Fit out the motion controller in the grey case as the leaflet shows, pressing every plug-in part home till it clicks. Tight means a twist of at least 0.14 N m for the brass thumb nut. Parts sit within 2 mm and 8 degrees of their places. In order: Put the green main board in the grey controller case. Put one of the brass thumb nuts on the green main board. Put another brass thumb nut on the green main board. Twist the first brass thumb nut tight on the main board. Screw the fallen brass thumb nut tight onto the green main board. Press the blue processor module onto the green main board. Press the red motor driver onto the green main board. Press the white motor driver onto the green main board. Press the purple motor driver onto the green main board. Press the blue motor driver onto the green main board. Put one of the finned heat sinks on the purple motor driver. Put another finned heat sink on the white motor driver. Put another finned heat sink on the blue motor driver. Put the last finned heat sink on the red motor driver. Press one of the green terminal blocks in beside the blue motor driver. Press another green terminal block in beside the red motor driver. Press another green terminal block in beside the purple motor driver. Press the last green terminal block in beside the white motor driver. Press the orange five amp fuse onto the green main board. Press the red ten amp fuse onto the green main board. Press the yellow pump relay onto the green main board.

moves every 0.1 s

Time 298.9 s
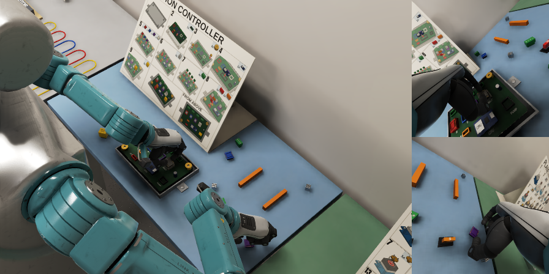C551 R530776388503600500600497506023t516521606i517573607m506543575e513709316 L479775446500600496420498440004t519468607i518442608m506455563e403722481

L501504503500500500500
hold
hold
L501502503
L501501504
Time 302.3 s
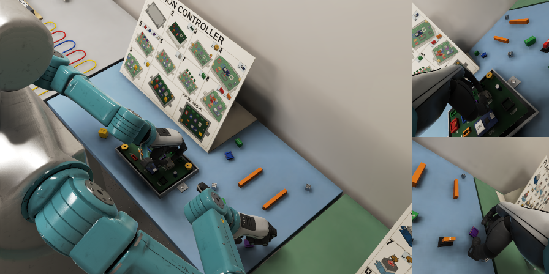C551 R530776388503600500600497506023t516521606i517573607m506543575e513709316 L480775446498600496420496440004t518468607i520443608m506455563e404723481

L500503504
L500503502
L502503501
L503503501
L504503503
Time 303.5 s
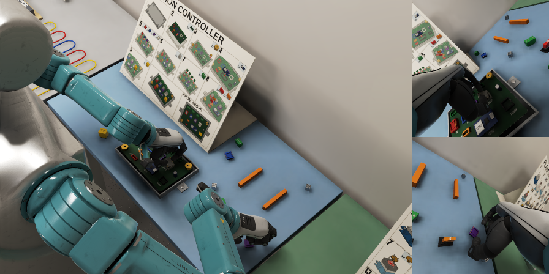C551 R530776388503600500600497506023t516521606i517573607m506543575e513709317 L480775446498600496420496440004t518468607i520443608m506455563e404722481

L502502504
L502500504500499500500
L501499503501495498500
L501500503503492496500
L501502502503494496500
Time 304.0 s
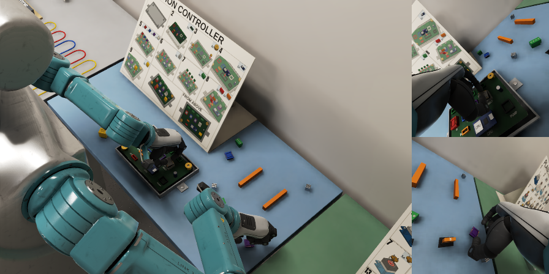C551 R530776388503600500600497506023t516521606i517573607m506543575e513709317 L480774447501600498424500435004t517468607i520443609m506455563e404723480

L501503503
L502504503
L502505503
hold
hold
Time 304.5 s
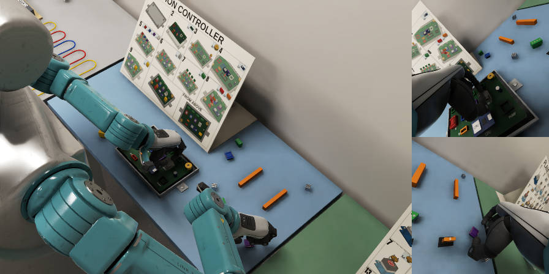C551 R530776388503600500600497506023t516521606i517573607m506543575e513709317 L480774446503600499425501434004t517468607i520443609m506455563e404724479

L501503505
L501502505
L501502506
Lt500493495i500507496
L500503504
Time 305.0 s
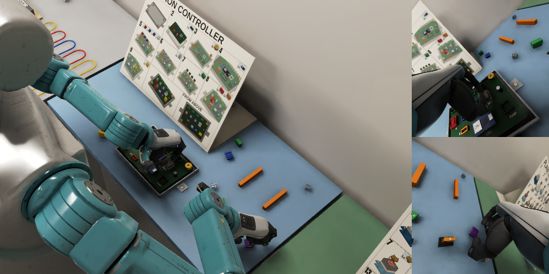C551 R530776388503600500600497506023t516521606i517573607m506543575e513709317 L480774446503600498425501434004t517468607i519442609m506455563e404724479

L499503502
L501503501
L502503501
L503503503
L503503505
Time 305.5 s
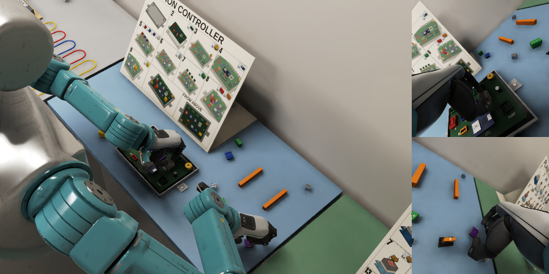C551 R530776388503600500600497506023t516521606i517573607m506543575e513709317 L480775446502600499425501434004t517468607i518442609m506455563e404724479

L502503506
L500504506
hold
L501505504
hold
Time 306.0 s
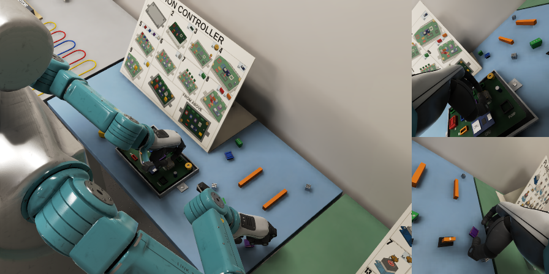C551 R530776388503600500600497506023t516521606i517573607m506543575e513709317 L480775446503600498425501434004t517468607i518442608m506455563e404724479

hold
hold
L501502503
L500500501500500500500
L500499500
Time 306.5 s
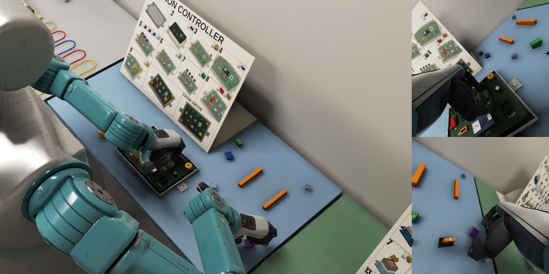C551 R530777388503600500600497506023t516521606i517573607m506543575e513709317 L480774446503600498425501434004t517468607i518442609m506455563e404724479

L500497500
L500495500
L500494500
L500496500
hold
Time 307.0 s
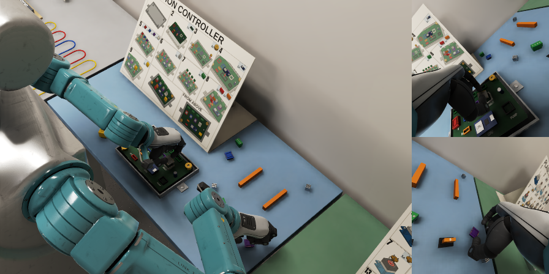C551 R530776388503600500600497506023t516521606i517573607m506543575e513709317 L480772446503600499425501434004t517467607i518441609m506455563e404724479

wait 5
L500501499
hold
hold
hold
R500502500t501505500i501495500 L500497500
R500504500 L500494500e502496504
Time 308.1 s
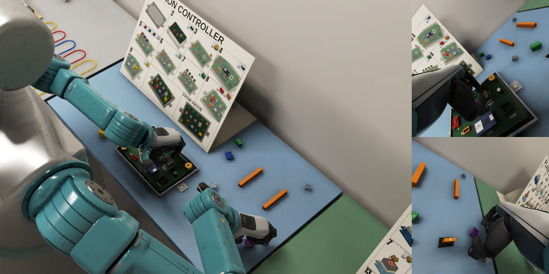C551 R530777388503600500600497506019t517523606i517570607m506543575e513709317 L480772446503600498425501434004t517467607i518441609m506455563e404724479

R500506500500499500500i501495500 L500494501500501500500
R500507500t500502500i500495500 L500497501500504500500
R500506500 L500498500501513500500
R500504500t500502500i500496500 L500499499501522500500
Rt500503500i500495500 L501500499500533500500t501495496
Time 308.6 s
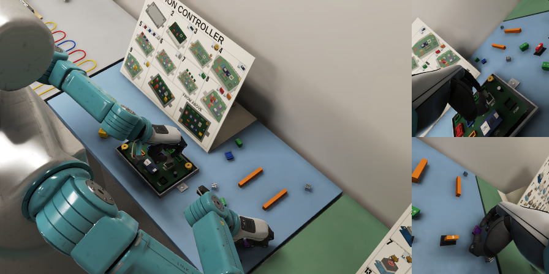C551 R530780388503600500600497507012t517527606i518564607m506543575e513710317 L480770446502600499412502453004t517467607i518441609m506455563e403721483

Rt501503500 L501500500500541500500e489474529
Rt501504500i501495500 L500500500501545500500
R500500500t500504500i500495500 L500500499501546500500
Rt500504500i501495500 L500500499500546500500e508461522
Rt500503500i501495500 L501500500499545500500
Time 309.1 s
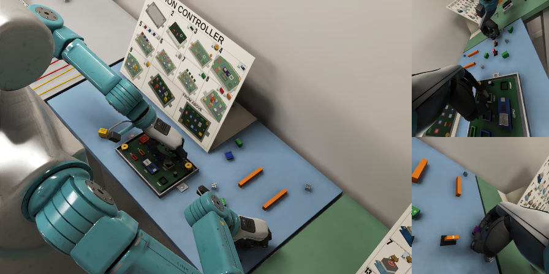C551 R530780388503600500600497507004t518531607i518558608m506543575e512710317 L480771445501600500403501524004t518467607i518441609m506455563e401705497

Rt500500499i500498499 L502499500499539499500
Rt500503497i500496497m500500497 L502499500499533499500
Rt501506496i501494496 L501499501500527500500
Rt501507497m500500497 L502499502500520500500
Rt500506497m500500497 L501500500500513500500
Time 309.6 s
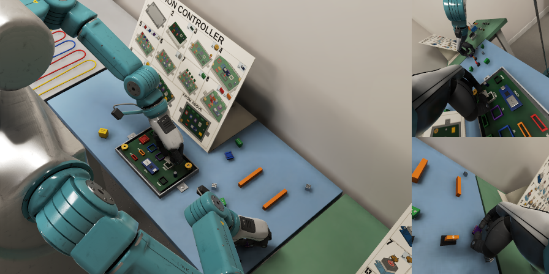C551 R530780388503600500600497507004t518532607i518558608m507543571e512710317 L480770446502600498432503574004t518467607i518441609m506455563e411689499

Rm500500497 L500503499
Rm500500497 L499504500500502500500
L500503500
Rm500500497
hold
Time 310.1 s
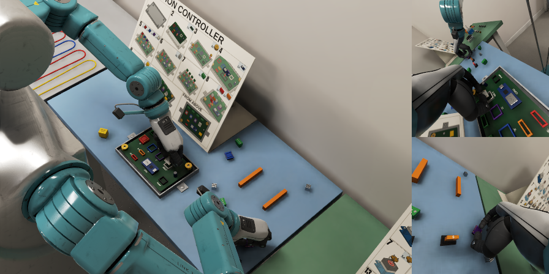C551 R530780388503600500600497507004t518532607i518558608m507544567e513710317 L480772445502600498435503576004t518467607i518441609m506455563e412690498

Ri502492496m500500497 L500501500
hold
Rm500501498
Lt498495497i502509495
hold
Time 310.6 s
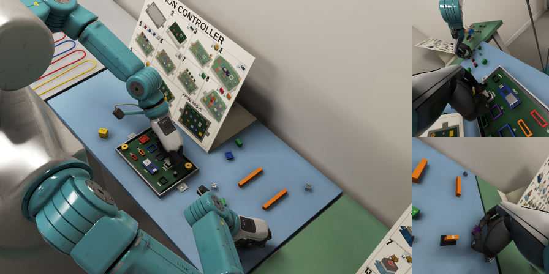C551 R530780388503600500600497507004t518532607i519558608m507545564e513710317 L480772445502600498435503576004t518467607i518442609m506455563e412690498

hold
R500496500 L500497500
R500489500 L500495500
R500479501 L501494500
R500470501 L504496500499499501500
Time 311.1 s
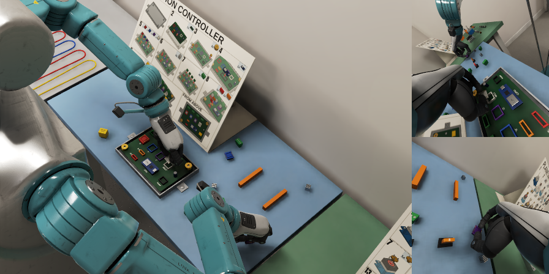C551 R530773389503600500600497507004t518532607i519558608m507545564e513708316 L481770445502600498435503576004t517467607i519442609m506455563e412689499

R500463500 L514497500495494504500
R501460500 L527500500491488507500
R501461500 L544503500486482509500
R500464500e508485500 L556507501482478511500
R500472500 L554513501481478510500
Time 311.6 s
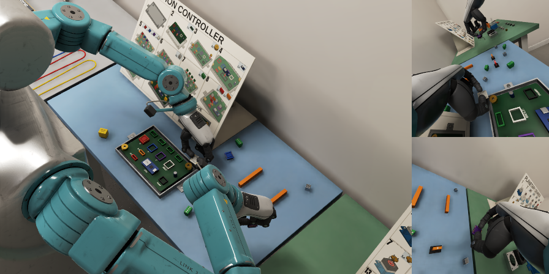C551 R530754389503600501600497507004t518532607i519558608m507545564e517701314 L500771445490596474416506554004t517467607i519442609m506455563e420698489

R500481500 L544519500484481507500
R500490500 L527520500490487503500
R500495500 L513517500496494501500
R500499500 L504510501499498500500
L501504500
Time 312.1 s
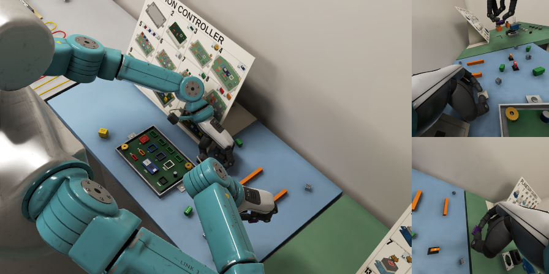C551 R530750388503600500600497507004t518532607i519558608m507545564e518699314 L510778444490591460408508539004t517467607i519442609m506455563e429707472

hold
hold
hold
L501501500
Lt501495497
L500502500
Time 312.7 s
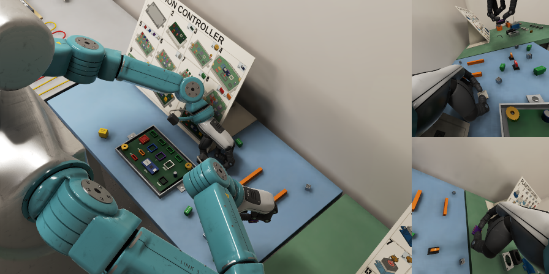C551 R530750389503600500600497507004t518532607i519558608m507545564e518699314 L510779444491591460408508539004t517467607i519442609m506455563e430708472

L500503500
L500503499
L500500500
hold
hold
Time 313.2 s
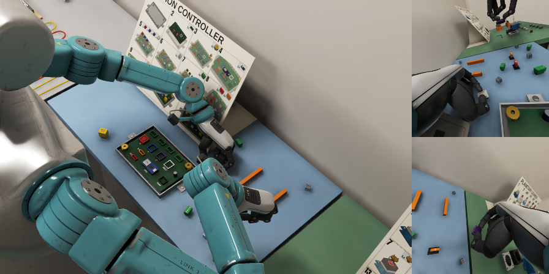C551 R530750389503600500600497507004t518532607i519558608m507545564e518699314 L510779444491591460408508539004t517467607i519442609m506455563e430708472

hold
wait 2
L500500499t500496498i501508495
L500499499t500498499i500503498
L500498500t500501500i500499500
L500497500
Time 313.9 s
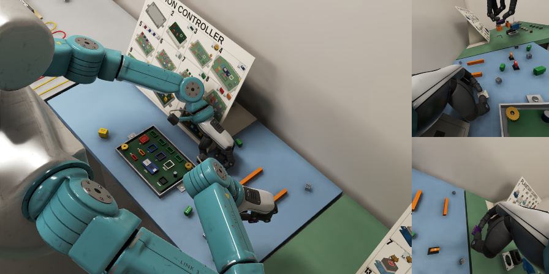C551 R530750389503600500600497507004t518532607i519558608m507545564e518699314 L510779444491591460408508539005t517468607i518441609m506455563e430708472

L500495500t500502500i500498500
L500494500t500505501i499493500m500501503
L500494501t500509500i499489499m500501507
Rt501505496m500501499 L499495501t498513501i498485499m500502507
Lt498515505i498484503m500500506
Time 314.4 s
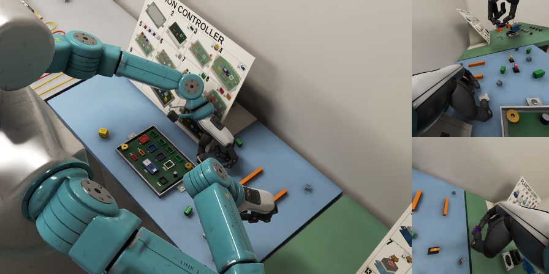C551 R530750389503600500600497507004t519532607i519558608m507545563e518699314 L510776444491591460408508539023t516480608i517427608m506457570e429706475

L500499499t497513508i498487507m500500504
Lt498507505m500500503
Lm500500502
hold
R497501503500499500500 L500496500t501504505i500495507
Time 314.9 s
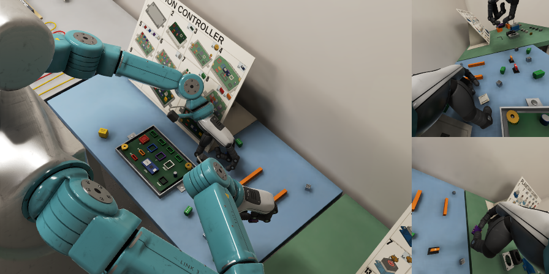C551 R530750389503600500600497507004t519532607i519558608m507546563e518699314 L510776444491591460408508539038t514490614i515417615m506457574e429706475

R493502508500498500500 L500490500t501503506
R484506518500495500500 L499487502
R474509529500491500500 L498486503
R465512539500488500500 L491488508
R459514545500487500500e495527545 L481491518t500502501
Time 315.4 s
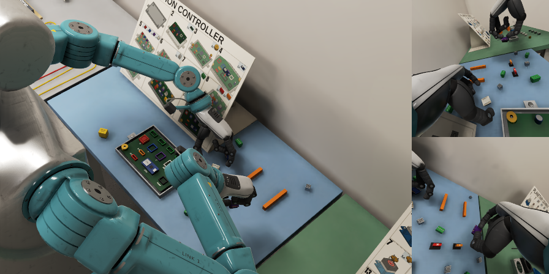C551 R518754402502600501598498521004t519532607i519558608m507546563e517708325 L508769446491591460408508539043t515492620i515412622m506457574e426703481

R456515548500486500500e492526549 L469492530
R456515549500486500500e489523549 L458491540e458491538
R456516548500486500500e485521548 L451490546e452489538
R456515548501485500500e483517547 L449489548e449489532
R456515548501485500500e481514546 L451489546e451491525
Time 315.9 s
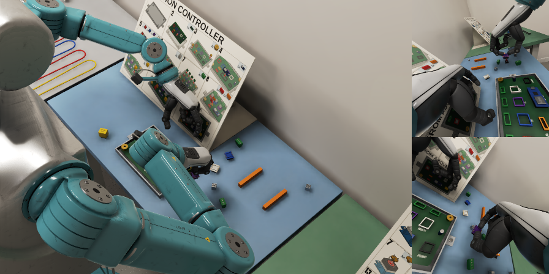C551 R495763428503600501589497546004t519532607i519558608m507546563e511720351 L485764468491591461408508539045t515494621i515412622m506457574e404699499

R456515548501486500500e478511545 L454490543e455491518
R458515546500486500500e477508542 L462492536e465493512
R461513543501487500500e477505537 L474495525e477495507
R469510534501490501500e481502529 L486497513
R480507523501493501500
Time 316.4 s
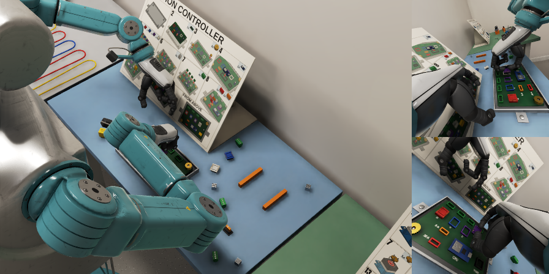C551 R476769449502600502577497564004t519532607i519558608m507546563e499723372 L470761482491591460408508539045t515494621i515412622m506457574e388695505

R490505512500496501500
R496505504
R499504501
R500503500501500500500
hold
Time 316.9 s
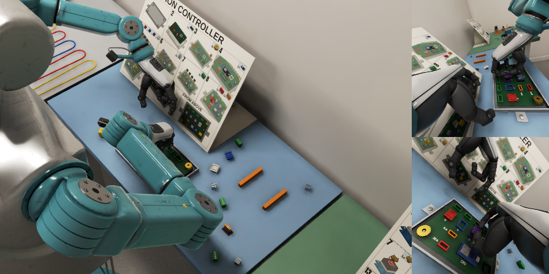C551 R474771452502600502575497566004t519532607i519558608m507546563e497724374 L470761482491591460408508539045t515494621i515412622m506457574e388695505

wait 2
R500501500
hold
R500500500
hold
R500500500
R502503500500499502500
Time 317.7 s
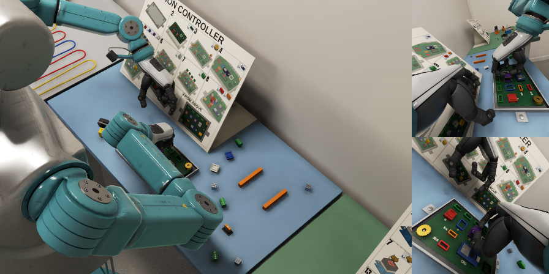C551 R474771451502600502575497566004t519532607i519558608m507546563e497724374 L470761482491591460408508539045t515494621i515412622m506457574e388695505

R503506499500498504500
R503506499500498504500
R502505499
R501503500
R500502500
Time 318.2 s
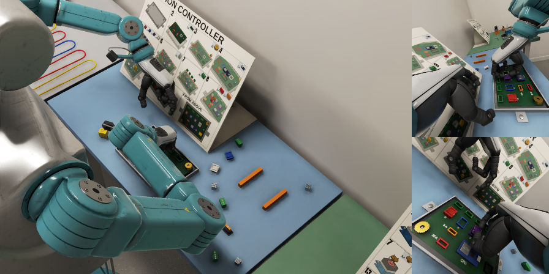C551 R475774451497600502574501567004t519532607i519558608m507546563e498724372 L470761482491591460408508539045t515494621i515412622m506457574e388695505

R500502501
hold
R500502500
R500502500
R500502500
